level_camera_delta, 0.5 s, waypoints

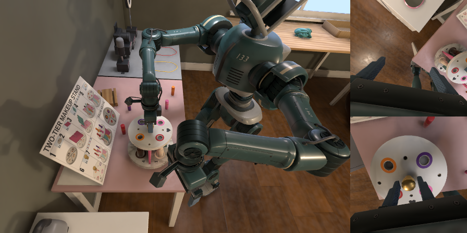R -57 652 528, 0 100 0, -11 0 99, 42. L 58 511 218, 0 100 0, -45 0 89, 110. Base. Camera 836, 6 74 67, 100 -8 0

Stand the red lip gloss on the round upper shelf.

R497479502500501500500 B500500500
